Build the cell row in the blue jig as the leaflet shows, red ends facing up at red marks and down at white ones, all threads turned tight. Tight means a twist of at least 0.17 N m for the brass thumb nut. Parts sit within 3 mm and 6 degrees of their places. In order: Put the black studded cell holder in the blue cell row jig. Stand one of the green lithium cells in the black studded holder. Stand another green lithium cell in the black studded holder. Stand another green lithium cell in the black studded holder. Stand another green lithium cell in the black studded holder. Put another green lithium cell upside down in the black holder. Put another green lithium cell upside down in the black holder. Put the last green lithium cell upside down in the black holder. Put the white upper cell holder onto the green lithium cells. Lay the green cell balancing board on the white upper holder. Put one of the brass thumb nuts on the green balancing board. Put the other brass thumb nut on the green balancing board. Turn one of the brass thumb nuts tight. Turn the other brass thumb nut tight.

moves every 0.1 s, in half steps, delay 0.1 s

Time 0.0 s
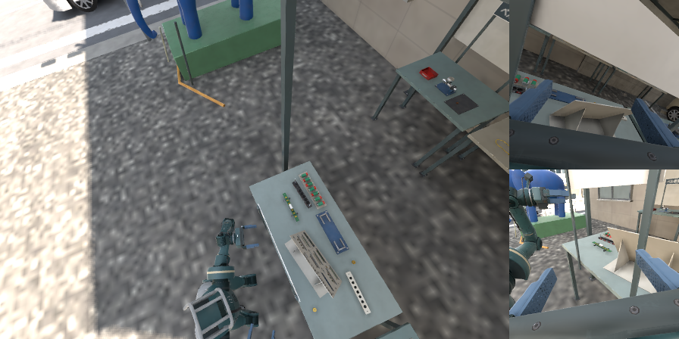C563 R470841181522510597596482480110e471907106 L468828297599508512514473405110e407888327

hold
R500496500 L500498500
R500490500e500490500 L500490500e500490500
R500480500e500480500 L500478500e500478500
R500468500e500468500 L500468500e500468500
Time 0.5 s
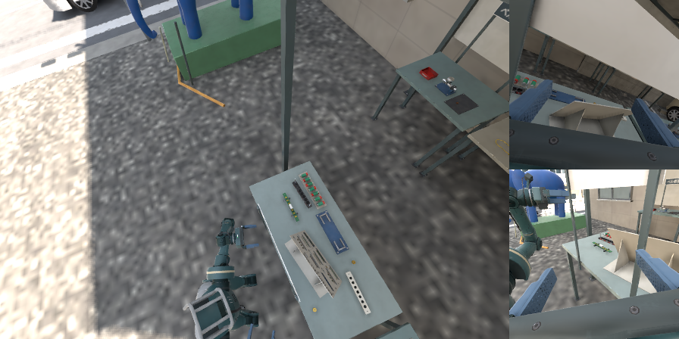C563 R470839181522510597596482480110e471905106 L468825297599508512514473405110e407886328

R500460500e502460499 L500460500e498460501
R500452500e504450500 L500452500e492450501
R500454500e503454501 L500454500e494454501
R500456500e500456500 L500456500e500456500
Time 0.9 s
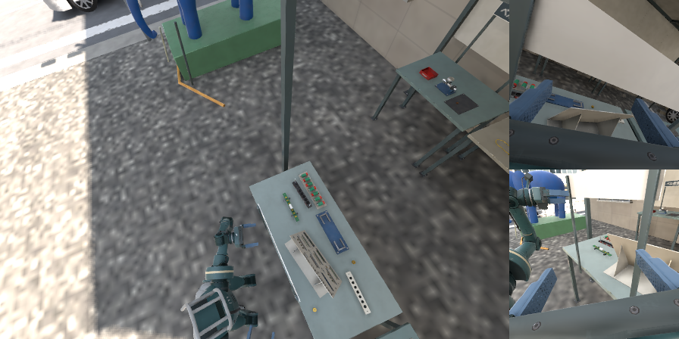C563 R471831181522510597596482480110e471898106 L468817297599508512514473405110e406878328

R500460500e498460501 L500460500e504460498
R500456500e500456500 L500454500e500456500
R500456500e500456500 L500456500e500454500
R500458500e500458500 L500458500e500460500
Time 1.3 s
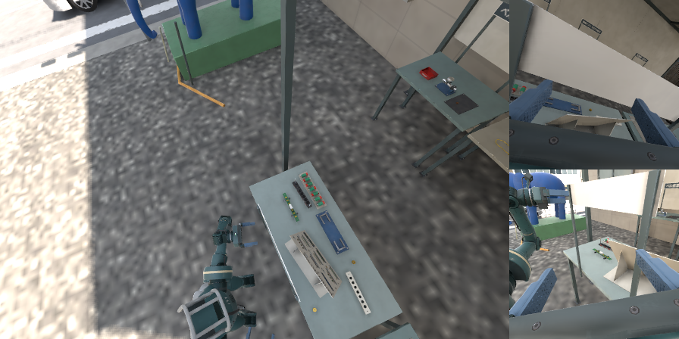C563 R470820181522510597596482480110e472886106 L468806297599508512514473405110e405866328

R500458500e500458500 L500460500e500460500
R500460500e500460500 L500460500e502460499
R500462500e500462500 L500462500e502462499
R500464500e497464499 L500462500e502462499
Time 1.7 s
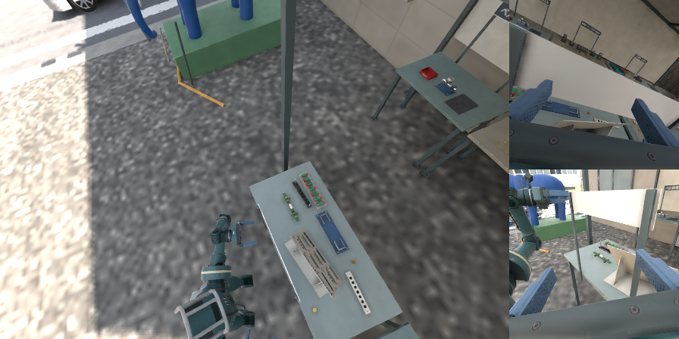C563 R470811181522510597596482480110e472877106 L468798297599508512514473405110e406858328

R500456500e500456500 L500456500e498456501
R500454500e500456500 L500456500e498456501
R500456500e500458500 L500458500e502458499
R500460500e500458500 L500458500e502458499
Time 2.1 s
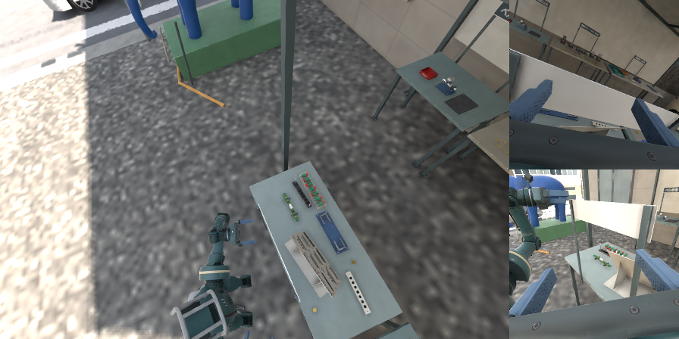C563 R470803181522510597596482480110e472870106 L468790297599508512514473405110e405851328

R500460500e500460500 L500458500e500458500
R500462500e500462500 L500462500e500462500
R500462500e498464501 L500464500e502464499
R500460500e498462501 L500462500e502462499
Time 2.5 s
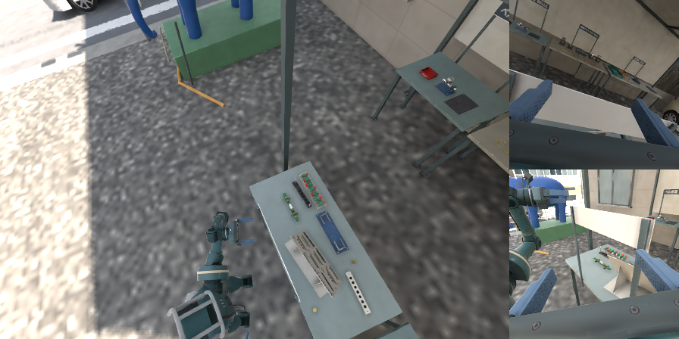C563 R471794181522510597596482480110e472859106 L468780297599508512514473405110e406840328

R500462500e496464500 L500462500e506464498
R500470500e495472498 L500468500e510472498
R500482500e497482499 L500480500e506484498
R500492500
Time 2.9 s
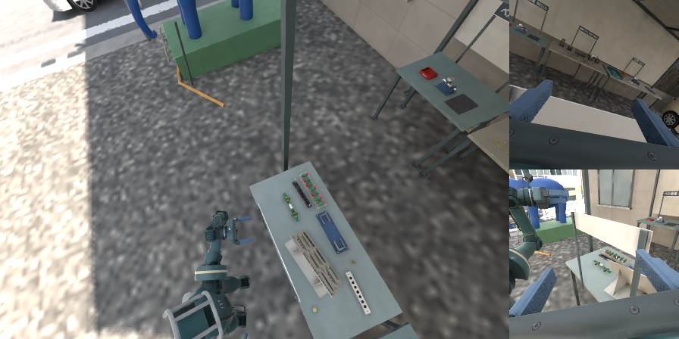C563 R470788181522510597596482480110e471854106 L468774297599507512514473405110e407835327

hold
hold
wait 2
B500501501
B499503506
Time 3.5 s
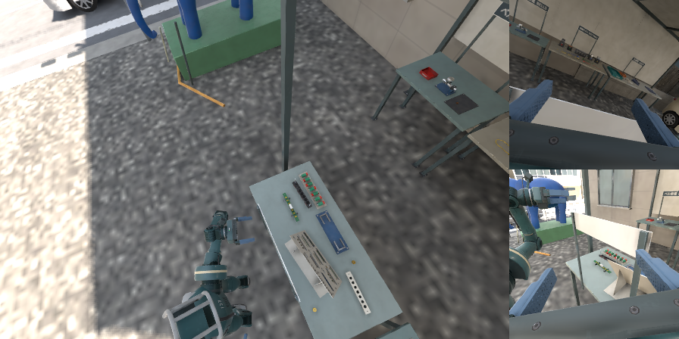C563 R470787181522510597596482480110e471853106 L468774297599508512514473405110e407834328

B497506513
B495510521
B493514528
B492518535
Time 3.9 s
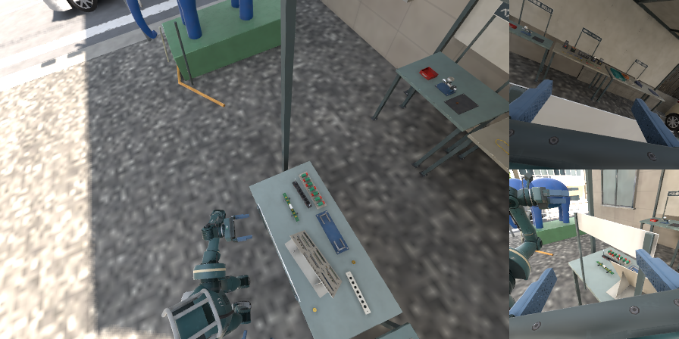C563 R470787186519510598597482483110e473853111 L463773302598508516517473405110e401834330

B490521542
B489523548
B487526553
B486529559
